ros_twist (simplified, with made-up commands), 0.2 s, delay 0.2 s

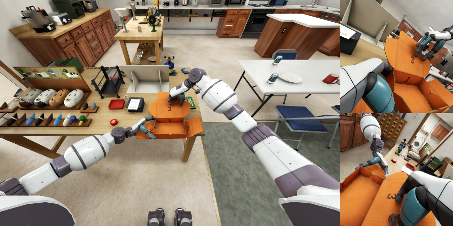R 693 -43 950, 0 0 -100, 8 100 0, 21, tips 21 29 153, 22 87 155, 8 54 93. L 565 99 834, -7 -91 -41, -100 9 -2, 119, tips 25 20 148, 31 -134 148, 8 -134 154. Base. Head 0 50. Camera 119 1 1534, 64 0 -77, 0 -100 0

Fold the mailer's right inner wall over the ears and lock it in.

right_twist: {linear: {x: -0.229, y: -0.102, z: 0.032}, angular: {x: 0.10, y: -0.01, z: -0.04}}
right_gripper: {position: 0.022}
right_thumb: {thumb_x: 0.000, thumb_y: 0.000, thumb_z: 0.000}
right_index: {index_x: 0.000, index_y: 0.000, index_z: 0.000}
right_middle: {middle_x: 0.000, middle_y: 0.000, middle_z: 0.000}
left_twist: {linear: {x: 0.000, y: 0.000, z: 0.000}, angular: {x: 0.00, y: 0.00, z: 0.00}}
left_gripper: {position: 0.119}
left_thumb: {thumb_x: 0.000, thumb_y: 0.000, thumb_z: 0.000}
left_index: {index_x: 0.000, index_y: 0.000, index_z: 0.000}
left_middle: {middle_x: 0.000, middle_y: 0.000, middle_z: 0.000}
cmd_vel: {linear: {x: 0.000, y: 0.000}, angular: {z: 0.00}}
head: {pan: 0.00, tilt: 0.00}
